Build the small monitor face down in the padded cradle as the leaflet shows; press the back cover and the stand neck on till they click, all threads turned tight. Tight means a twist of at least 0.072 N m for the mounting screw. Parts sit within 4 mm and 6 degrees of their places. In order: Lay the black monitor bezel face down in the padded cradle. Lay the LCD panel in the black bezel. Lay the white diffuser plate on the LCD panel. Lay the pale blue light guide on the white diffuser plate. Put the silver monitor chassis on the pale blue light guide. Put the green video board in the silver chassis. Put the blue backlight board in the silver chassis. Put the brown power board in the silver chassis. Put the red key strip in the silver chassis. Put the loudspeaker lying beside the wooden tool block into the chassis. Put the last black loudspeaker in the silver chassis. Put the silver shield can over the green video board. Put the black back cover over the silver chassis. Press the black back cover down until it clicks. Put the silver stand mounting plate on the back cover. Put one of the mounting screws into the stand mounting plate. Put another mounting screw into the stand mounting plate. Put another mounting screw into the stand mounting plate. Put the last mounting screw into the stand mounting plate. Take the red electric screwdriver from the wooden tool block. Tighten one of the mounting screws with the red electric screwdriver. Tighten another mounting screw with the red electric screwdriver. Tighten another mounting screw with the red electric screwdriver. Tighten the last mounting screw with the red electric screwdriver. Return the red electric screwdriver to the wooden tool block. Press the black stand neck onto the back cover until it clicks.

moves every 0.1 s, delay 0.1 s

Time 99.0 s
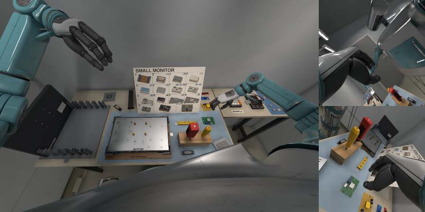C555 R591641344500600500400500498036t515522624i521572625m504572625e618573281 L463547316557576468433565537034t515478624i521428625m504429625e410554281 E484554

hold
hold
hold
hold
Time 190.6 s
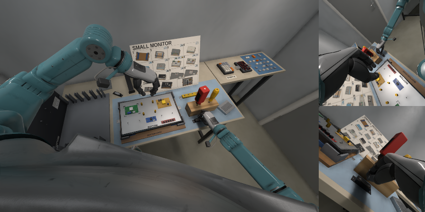C559 R565658325485585550475447581000t514543624i521552626m504551624e600602219 L491589318501600500401501483017t515469624i521437625m505437625e401568302 E516558

R501504498
R501502495t501506498i499494498m500499499
R502502492500500500500t501508497i499493497m501498498
R503501489t501509497i499492497
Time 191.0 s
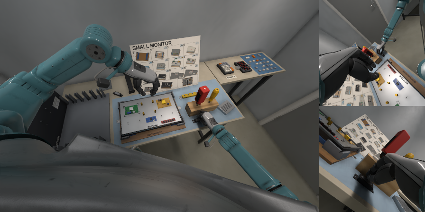C559 R565660325485585551475447581000t514544623i522552626m504552625e599603219 L491589318501600500401501483017t515469624i521437625m505437625e401568302 E516558

R503501488t501501500i500497499m501500500
R503501489m500500501
R503501491t501500499
R502501493i499497499m500499500
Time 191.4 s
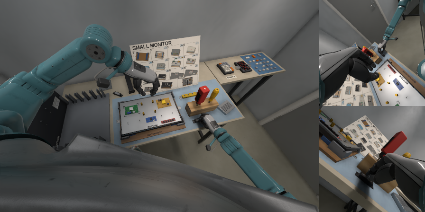C559 R566660321485585551475447581000t514544623i522552626m505552625e599602215 L491589318501600500401501483017t515469624i521437625m505437625e401568302 E516558

R501497496t500495500i500503500m500504500
R500492499498500499500t500486501i501513501m499514501
R499490499490500497500t500480501i501519501m500517500
R499491497482500495500t500482501i500517500m500515500
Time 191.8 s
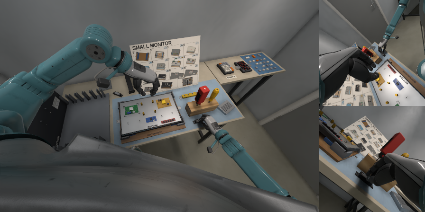C559 R567658319485585550474448582002t514539624i522555626m504556625e601601213 L491589318501600500401501483017t515469624i521437625m505437625e401568302 E516558

R501493495478500494500t500490500i499510499
R501495494477500494500
R501495494478500494500
R500495495480500494500t501500500i499500500
